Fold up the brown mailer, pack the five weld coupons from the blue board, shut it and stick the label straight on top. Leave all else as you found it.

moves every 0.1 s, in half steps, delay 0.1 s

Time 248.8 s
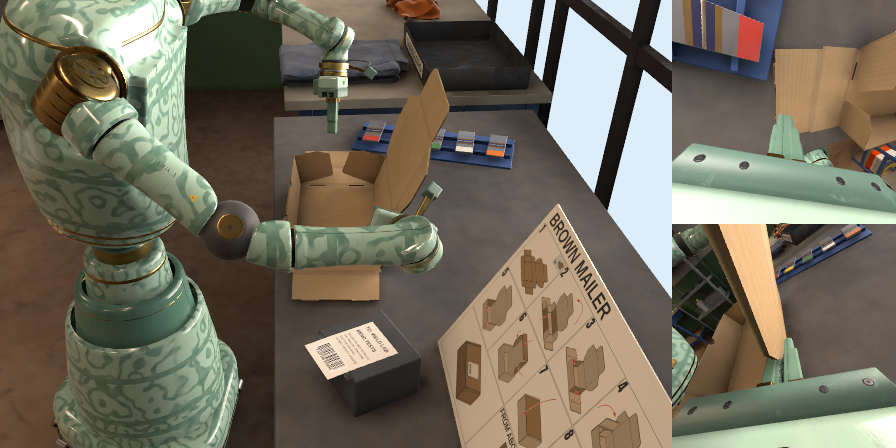C534 R530684525492536593595532496003e462655470 L502692627498593463485463408000e447624688

hold
hold
hold
hold
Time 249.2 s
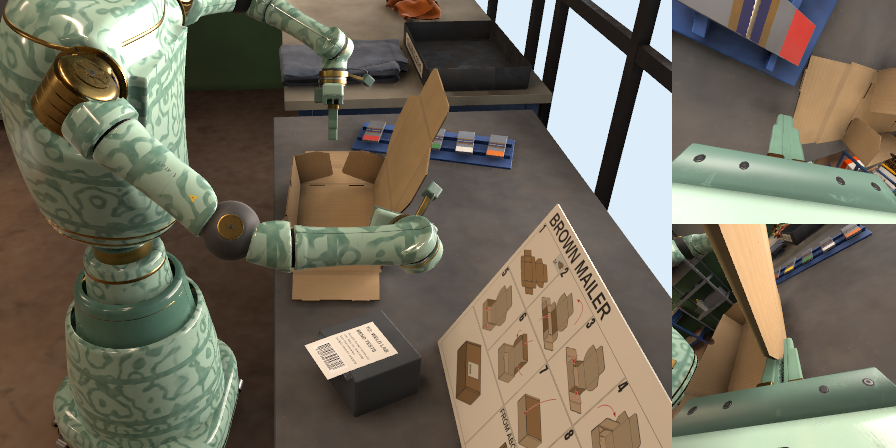C534 R530684525492536593595532496003e462655470 L502697631499591459498459409000e444625689

L499500498500500500500
R499500498499500498500 L496502498
R500500497502500499500 L489508496500498500500
R499500496503498497500 L485512494
R499498496506498498500 L483512495500498500500
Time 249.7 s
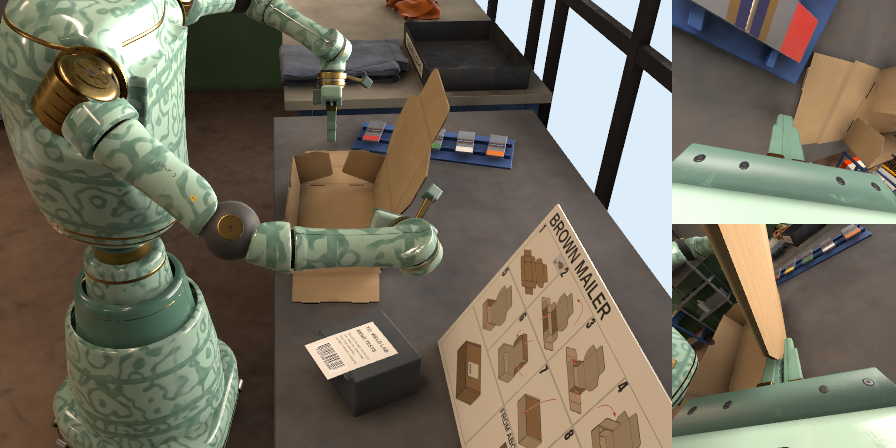C534 R530685525492534594595532497003e462655470 L501698630499591459498459409000e443626689

R500498497506500498500 L487508487497498500500
L492500471492498499500
R500498500 L497482458486498501500
L499458457480500501500
